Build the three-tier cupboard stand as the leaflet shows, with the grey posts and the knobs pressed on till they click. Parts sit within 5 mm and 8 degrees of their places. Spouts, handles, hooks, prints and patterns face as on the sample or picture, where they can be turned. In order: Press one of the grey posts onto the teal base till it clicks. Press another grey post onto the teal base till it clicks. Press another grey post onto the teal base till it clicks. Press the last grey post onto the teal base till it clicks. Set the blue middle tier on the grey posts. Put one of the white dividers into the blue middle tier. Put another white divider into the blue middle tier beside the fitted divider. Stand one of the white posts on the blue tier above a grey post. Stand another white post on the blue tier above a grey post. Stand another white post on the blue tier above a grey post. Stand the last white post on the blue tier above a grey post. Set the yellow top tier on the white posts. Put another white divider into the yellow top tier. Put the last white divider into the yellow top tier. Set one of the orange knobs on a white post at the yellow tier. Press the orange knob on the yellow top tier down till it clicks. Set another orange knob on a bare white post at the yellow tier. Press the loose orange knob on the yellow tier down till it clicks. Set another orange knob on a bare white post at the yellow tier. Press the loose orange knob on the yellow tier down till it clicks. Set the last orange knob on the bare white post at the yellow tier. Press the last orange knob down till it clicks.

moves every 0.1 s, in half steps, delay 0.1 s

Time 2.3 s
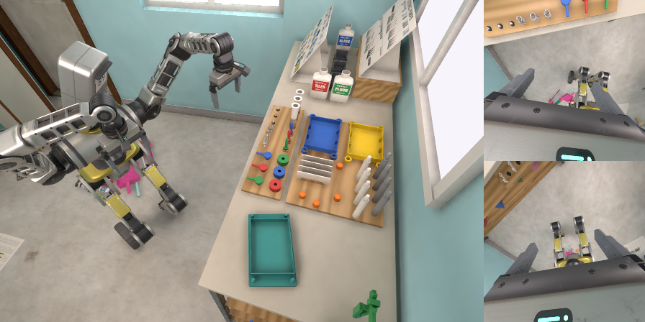C552 R407670384500600500434500425110e340628360 L482666453500600500434500425110e436638502

hold
R484500498
R461500498
R435498496
R416500494
R420500494e428500480
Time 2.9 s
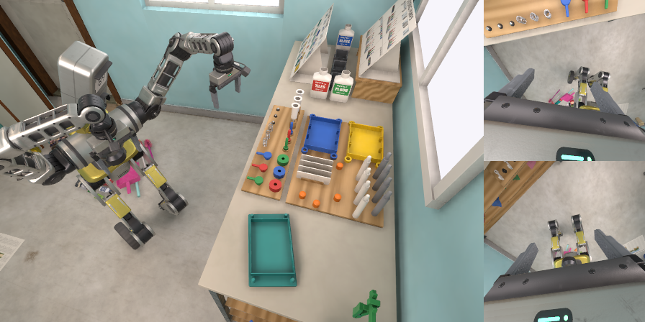C552 R394670383500600500434500425110e329628355 L482666453500600500434500425110e436638502

R439500495e447504484
R465500499e473508484
R486500500
R498500500
hold
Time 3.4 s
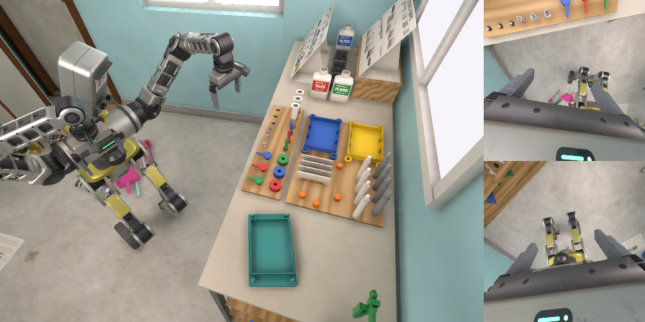C552 R385670382500600500434500425110e321629352 L482666453500600500434500425110e436638502

hold
R500498500 L500498500
R500490500e500490500 L500490500e500490500
R500480500e500478500 L500478500e500478500
R500470500e500466500 L500470500e500468502
R500462500e500460500 L500462500e500460500
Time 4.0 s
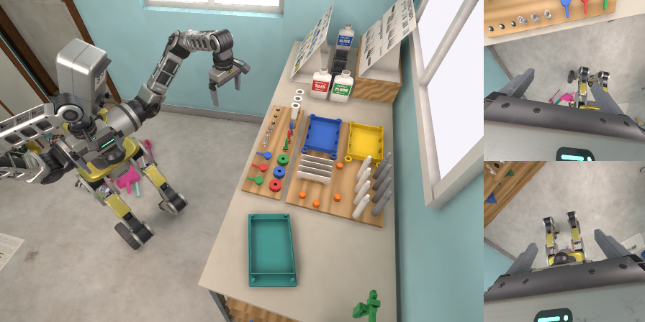C552 R385666382500600500434500425110e321625352 L482662453500600500434500425110e436634502

R500452500e500456500 L500454500e500456498
R500444500e502456502 L500444500e499452494
R500450500e502456502 L500450500e499456496
R500458500e500458500 L500458500e500458500
R500460500e500458500 L500460500e500458502
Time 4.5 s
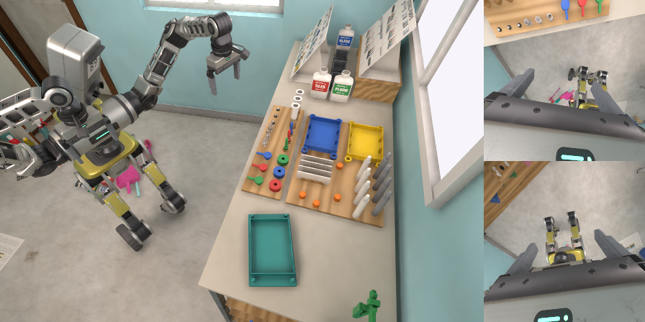C552 R385653382500600500434500425110e321613353 L482649453500600500434500425110e436622501

R500458500e500458500 L500458500e500458500
R500458500e500458500 L500456500e500458500
R500460500e500458500 L500460500e500458500
R500458500e500458500 L500460500e500458500
R500460500e500458500 L500460500e500460500
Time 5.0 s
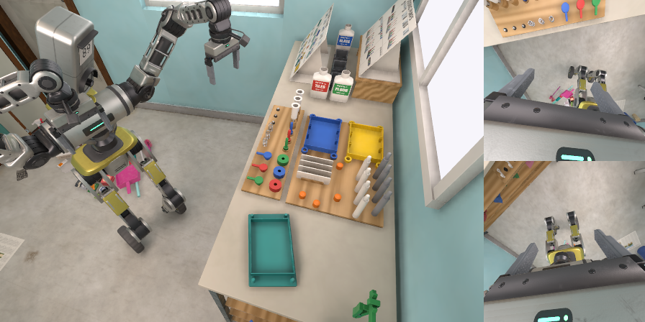C552 R386641382500600500434500425110e321602353 L482638453500600500434500425110e436611501

R500458500e500458500 L500458500e500458500
R500460500e500458500 L500460500e500458502
R500458500e500458500 L500458500e500458500
R500458500e500460500 L500458500e500458500
R500458500e500460500 L500458500e500458500
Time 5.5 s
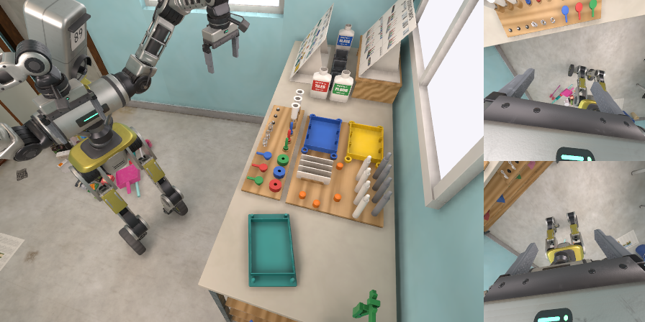C552 R385630382500600500434500425110e321590353 L482626453500600500434500425110e436600501

R500460500e500458500 L500460500e500460502
R500460500e500458500 L500460500e500458502
R500458500e500458500 L500458500e500458500
R500458500e500458500 L500458500e500458500
R500458500e500458500 L500458500e500458500
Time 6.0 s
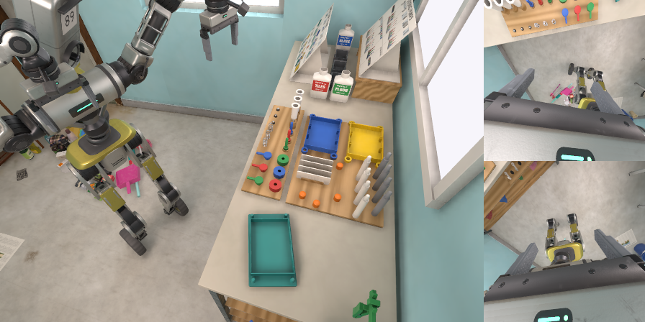C552 R385619382500600500434500425110e321579353 L482615453500600500434500425110e436589501

R500462500e500458498 L500462500e500460502
R500470500e499460496 L500470500e501462506
R500480500e500470498 L500480500e501472506
hold
hold
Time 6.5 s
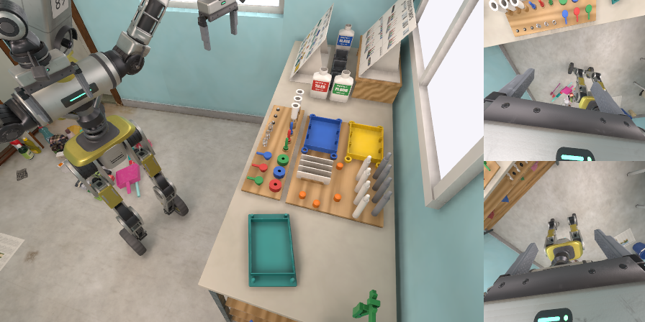C552 R385612382500600500434500425110e321571352 L482609453500600500434500425110e436581502

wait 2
R500498500 L500498500
hold
B500500505
B500500515
B500500528
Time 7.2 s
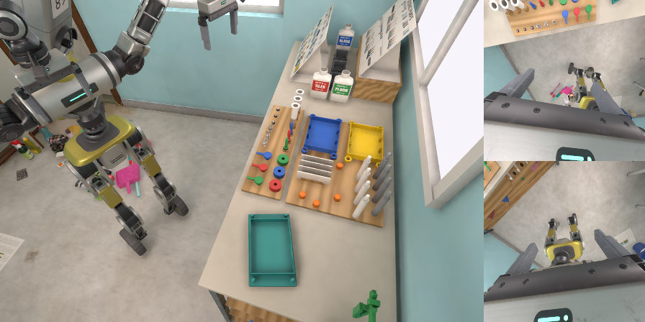C552 R386612382500600500435500424110e323571352 L482609454500600500435500424110e435581504

L501500504 B500500540
B500500551
B500500560
R502500502 L500498502 B500500568
B500500573
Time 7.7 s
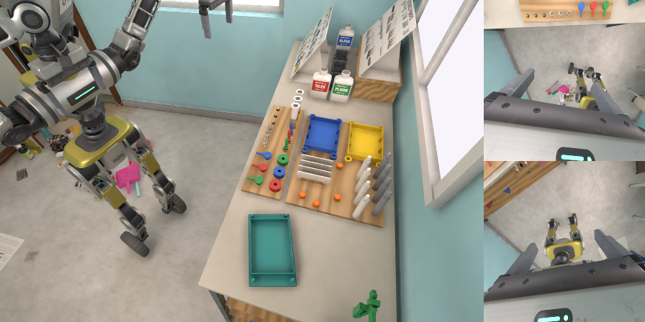C552 R395612389500600500447500415110e336571350 L478609475500600500447500415110e425581517

B500500577
B500500578
L498500500 B500500577
B500500574
B500500569
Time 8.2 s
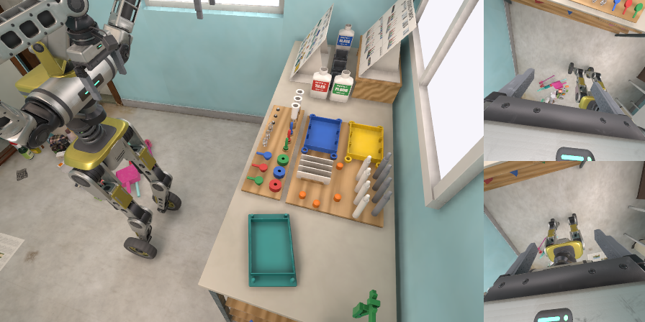C552 R408612406500600500473500404110e363571351 L463609512500600500473500404110e401581536

B500500562
B500500553
L501498498 B500500543
R499500497 B500500531
L502500497 B500500518
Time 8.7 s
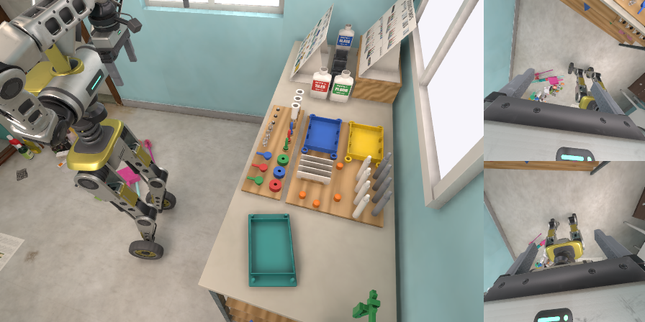C552 R414612420500600500495500400110e382571357 L446608536500600500495500400110e380581546

B501500507
B508500501
L503500499 B520500499
B534500499
B545500500
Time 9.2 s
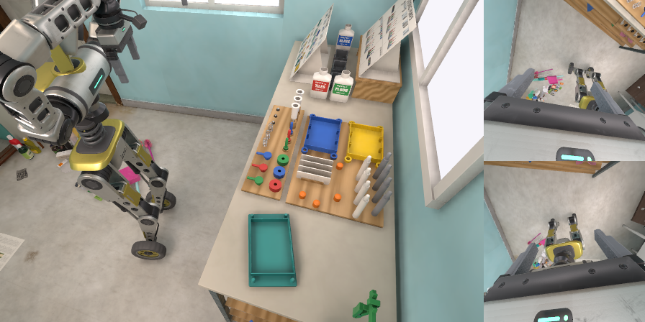C552 R417612422500600500498500400110e388571358 L445608538501600500498500400110e380581547

B554500501
B560500501
B564500500
R503500499 B565500500
B564500500
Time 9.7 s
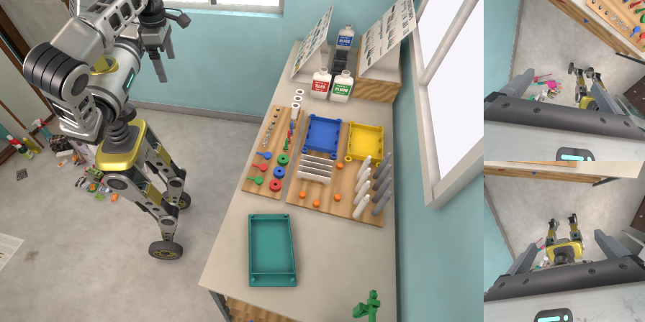C552 R451612422500600500498500400110e424571357 L479608538500600500498500400110e416581546

B560500500
B552500500
B543500500
B532500500
B520500500
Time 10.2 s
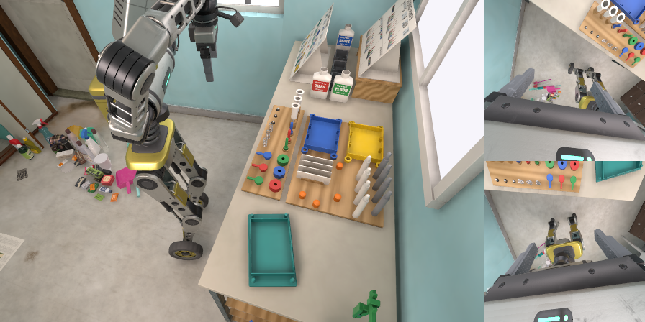C552 R480612421500600500498500400110e451571357 L508609537500600500498500400110e442581545

hold
B500500495
B498500486
B500500475
B501500465
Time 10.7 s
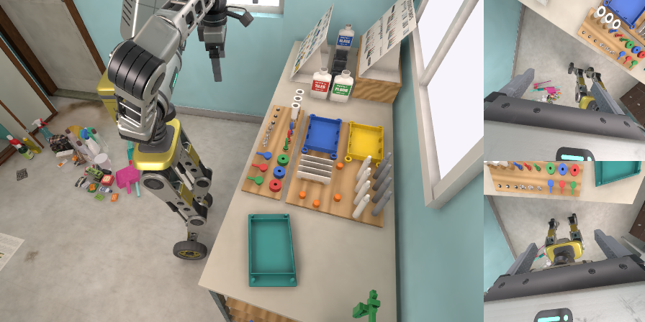C552 R481612419500600500495500400110e449571355 L512608535500600500495500400110e448581544

L504500497 B501500456
R498500499 B500500449
B500500441
R499500497 B500500434
R501500498 B500500429
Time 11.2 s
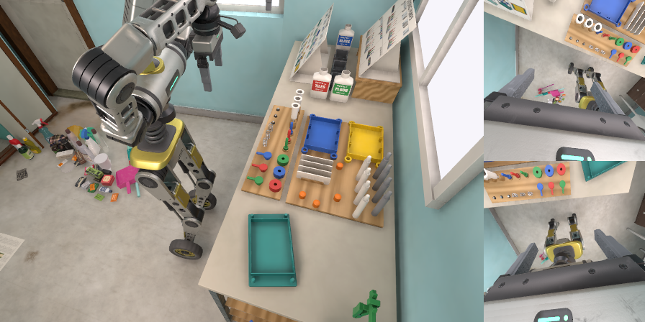C552 R477612408500600500479500402110e436571351 L527608517500600500480500402110e463581538

L501500498 B500500425
B500500421
B500500419
B500500418
B500500418
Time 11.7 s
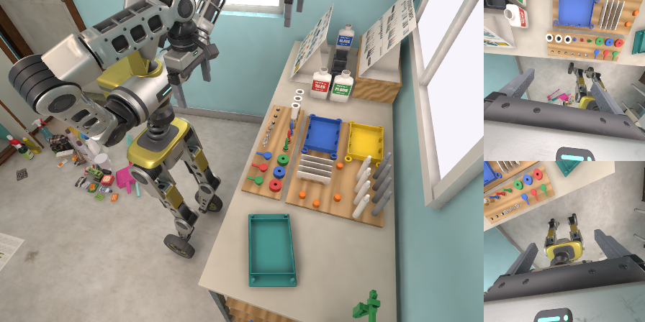C552 R465612391500600500453500412110e410571348 L544608482500600500453500412110e488581519

B500500420
B500500423
B500500427
B500500432
B500500438
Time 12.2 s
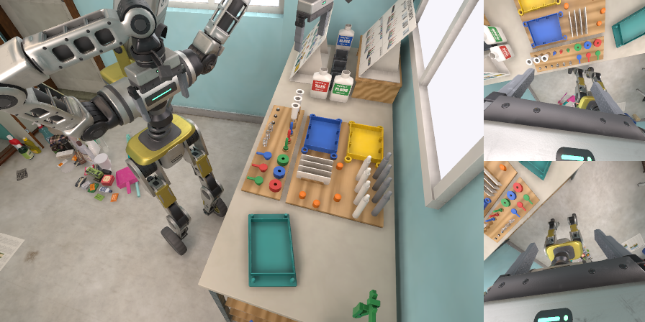C552 R449612378500600500429500429110e383571352 L550608442500600500429500429110e508580494

B500500445
B500500453
L501500502 B500500462
B500500471
B500500481
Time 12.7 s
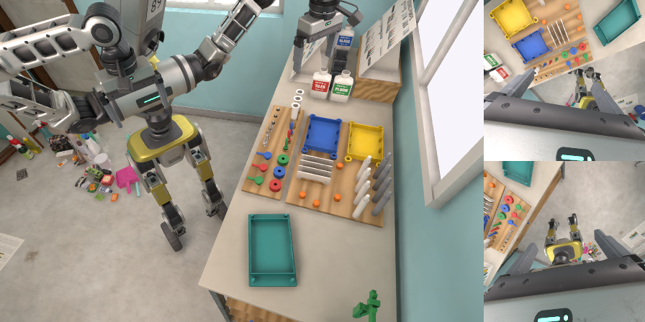C552 R435612372500600500416500445110e364571361 L547608414500600500416500445110e517581473

L501502502 B500500491
R503500501 L502500504
B501500500
B503500500
L499500498 B504500500
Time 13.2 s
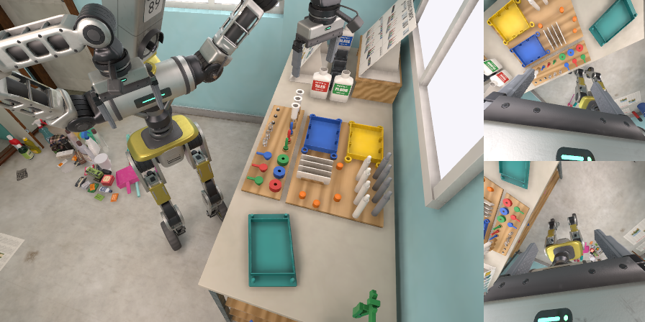C552 R434612371500600500415500447110e364571362 L547608411500600500415500447110e517581471

B505500500
B506500500
B507500500
B508500500
B509500500
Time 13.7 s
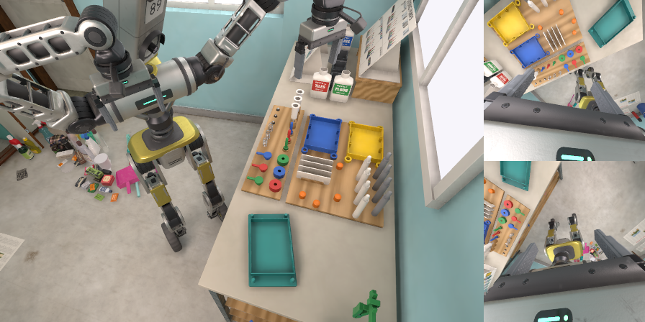C552 R435612369500600500415500447110e366571358 L548608408500600500415500447110e519581468

B509500500
B510500500
B510500500
B510500500
B511500500
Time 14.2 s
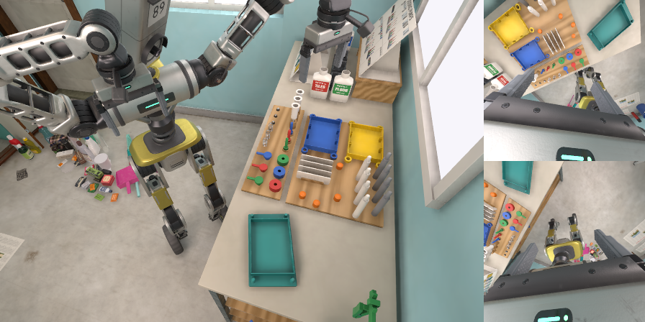C552 R438612364500600500415500447110e368571354 L551608404500600500415500447110e522581464

B511500500
B511500500
B510500500
B510500500
B509500500
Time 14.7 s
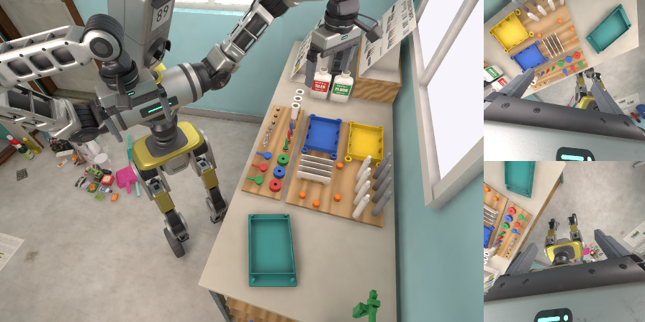C552 R441612359500600500415500447110e371571349 L554608399500600500415500447110e525581459

B509500500
B508500500
B507500500
B506500500
B505500500
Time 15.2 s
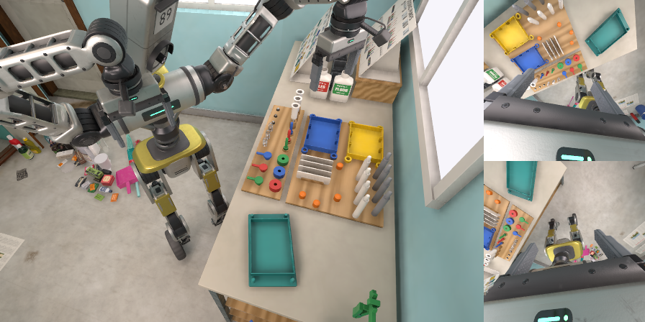C552 R443612356500600500415500447110e373571346 L556608395500600500415500447110e527581455

B504500500
B503500500
hold
B501500500
hold
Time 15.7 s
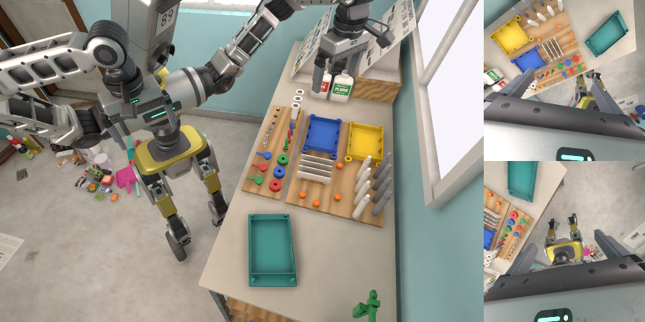C552 R444612354500600500415500447110e374571344 L557608394500600500415500447110e528581454

B501500500
B502500500
B503500500
B504500500
B504500500
B505500500
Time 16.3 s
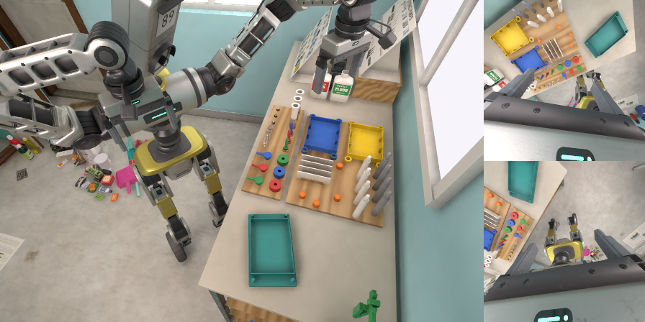C552 R445612353500600500415500447110e375571343 L558608392500600500415500447110e529581453

B505500500
B505500500
B505500500
B505500500
B505500500
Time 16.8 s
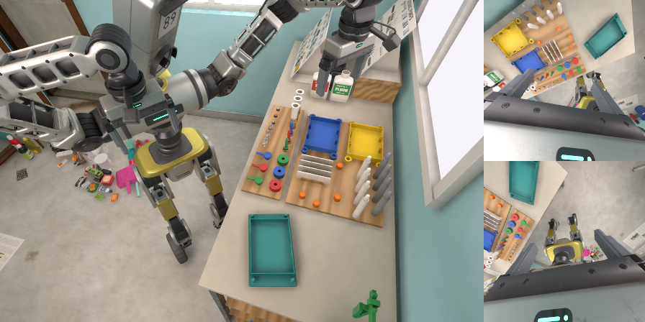C552 R447612350500600500415500447110e376571341 L559608390500600500415500447110e530581450

B505500500
B505500500
B504500499
B503500499
B503500500
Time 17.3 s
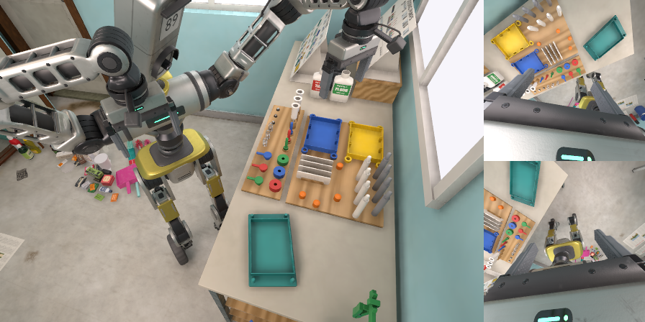C552 R448612348500600500415500448110e378571339 L561608388500600500415500447110e532581448

hold
B502500500
hold
hold
hold
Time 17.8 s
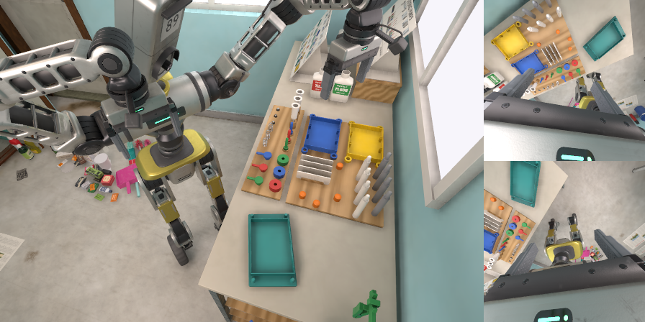C552 R448612348500600500415500447110e378571338 L561608387500600500415500447110e532581447

hold
E504510
E512533
E522558
E526570
E522560
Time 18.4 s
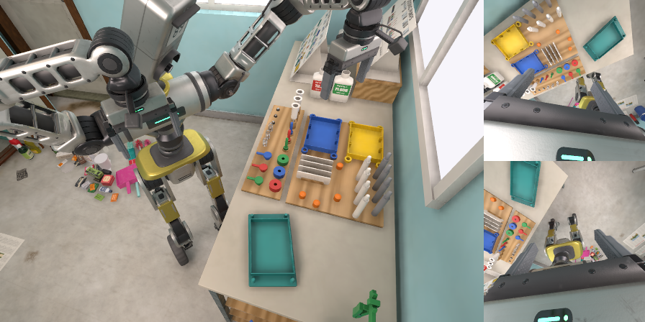C552 R448612348500600500415500447110e378571338 L561608387500600500415500447110e532581447

hold
hold
hold
hold
hold
hold
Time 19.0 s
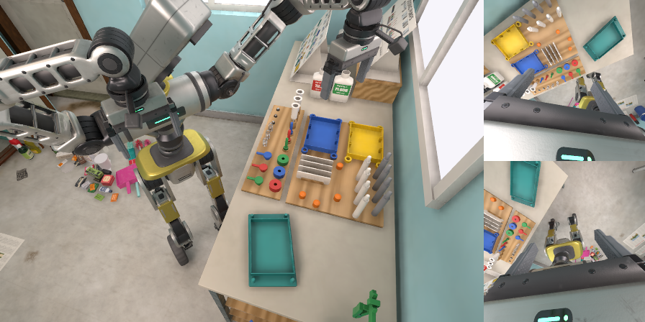C552 R448612348500600500415500447110e378571338 L561608387500600500415500447110e532581447

hold
L501500502
L504502507500496500500
L512504517499492498500
L519506531499488496500
L526512544501482496500
L532518555501476496500e498512543
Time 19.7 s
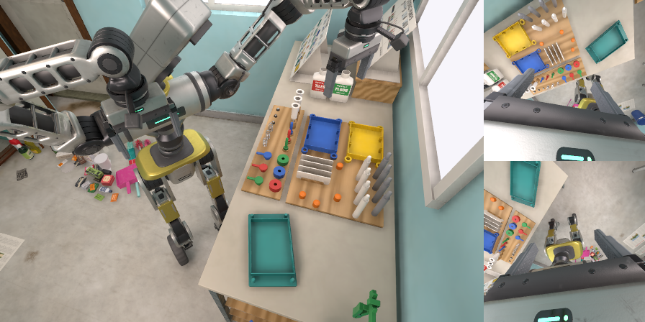C552 R448612348500600500415500447110e378571338 L565610394502600500420502440110e533583453

L537524564500474494500e498518549
L537532572500472494500e501528557
L538544574499468496500e503536558
L536554572499468496500e506542559
L532564567499470498500e507552557
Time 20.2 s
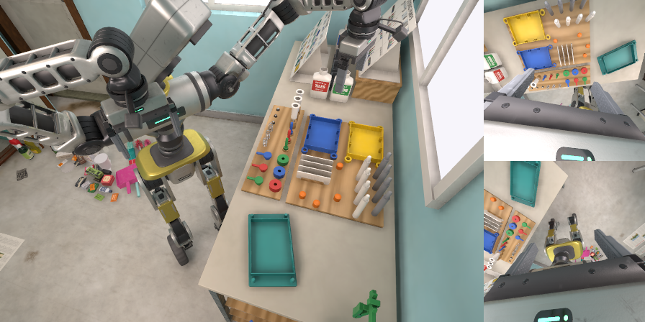C552 R448612348500600500415500447110e378571338 L574618410506600500437504422110e533588464

L527572559499472498500e509558552
L522582545500474500500
L514588529498478501500
L506590513497482499500e516574528
L502586493497488497500e520576516
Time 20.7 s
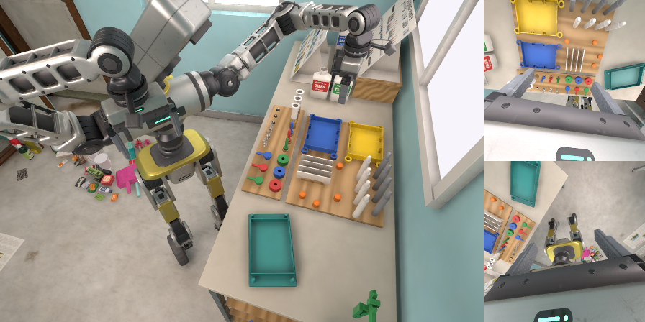C552 R448612348500600500415500447110e378571338 L579640422507600500457503410110e535604478

L495582474497492497500e525576504
L490574459496496495500e525568493
L484564446496500493500e525560485
L479552439496504493500e526554476
L477542434495506491500e528546469
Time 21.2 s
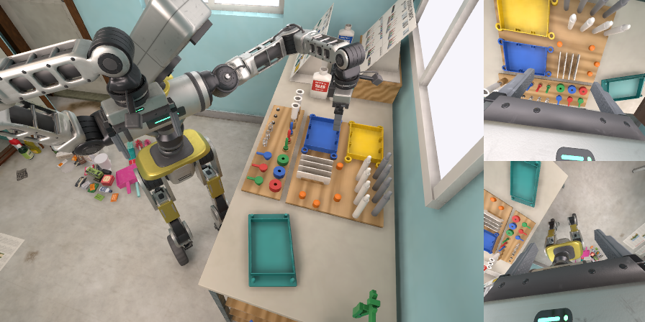C552 R448612348500600500415500448110e378571338 L576661411512599496461501408110e543626477

L477532432494508489500e523538469
L475520434494508487500e521528468
L475514439494508487500e517524469
L477508446492508490500e516518471
Re499500498 L481504456493506492500e511510477
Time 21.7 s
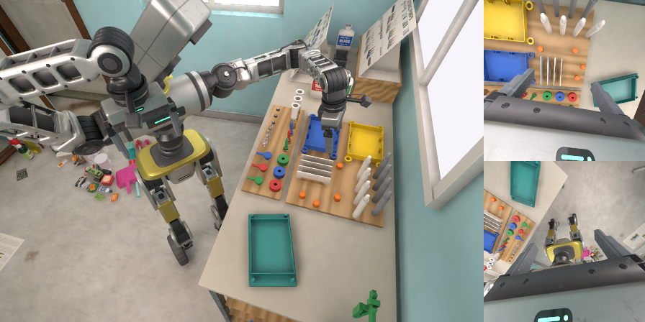C552 R448612348500600500415500447110e378571338 L570666394522597489455500411110e548634468

L486500465496506493500e510506480
L489498474496504495500e509504484
L494502487499502496500e506502492
L496500495e502500499
hold
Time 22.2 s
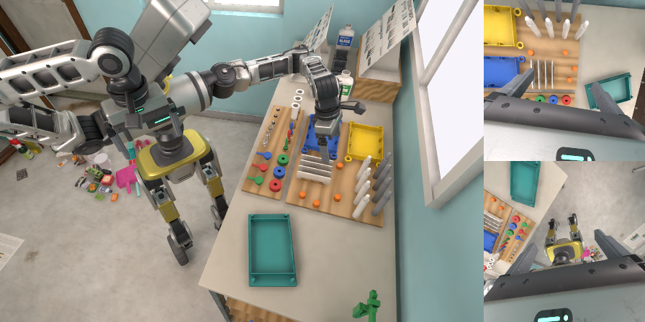C552 R448612348500600500415500448110e378571338 L567666388526596486452500412110e550635465

L500500500
hold
L504502499500500500460
L525510487500500500460
L550518472500500500460
L573528460500500500464
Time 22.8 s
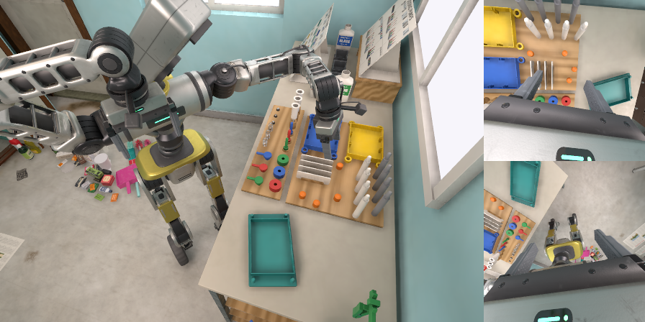C552 R448612348500600500415500447110e378571338 L571668386526595486452500412070e551636462

L587532453
L592534449e516522435
L592534449e513514434
L592532449e511514427
L592534449
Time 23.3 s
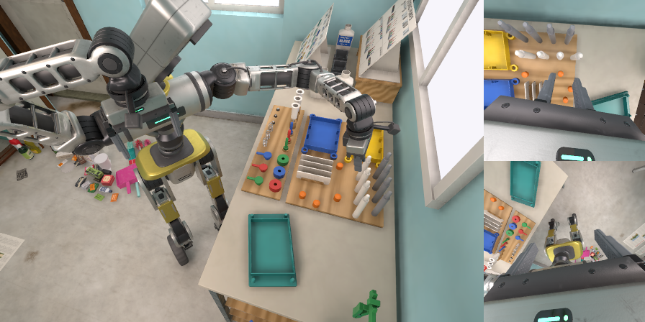C552 R448612348500600500415500448110e378571338 L594676374526596486452500412034e555642444

L585536452
L573538460
L552540472
L532540483
L514526493
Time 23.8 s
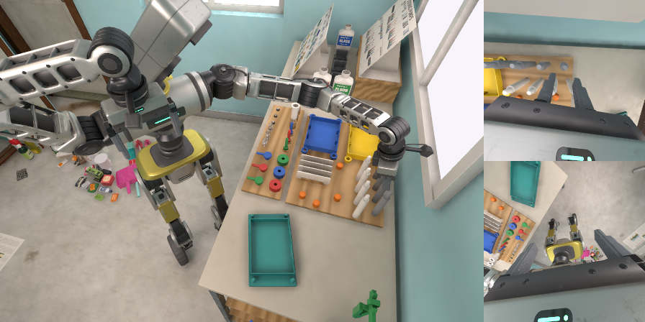C552 R448612348500600500415500447110e378571338 L612687364526596486452500412034e554645427

hold
L500500500
hold
L502504499
L506524498
